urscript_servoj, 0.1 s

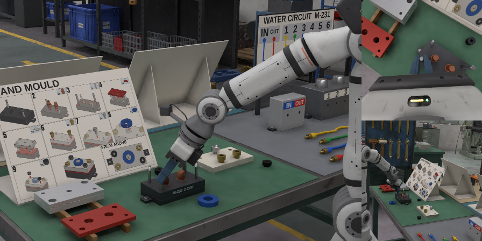R joints -35 -3 127 -1 23 2, 441 269 69, 45 31 -84, 57 -82 0, 10. Torso joints 262. Base. Camera -574 1113 624, 71 -63 -30, -66 -75 1
servoj([-0.6189, -0.0530, 2.2116, -0.0198, 0.4096, 0.0276])
rq_move(231)
set_torso([0.262])
set_base([0.000, 0.000, 0.0000])

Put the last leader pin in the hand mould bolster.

servoj([-0.6187, -0.0514, 2.2134, -0.0190, 0.4060, 0.0268])
rq_move(208)
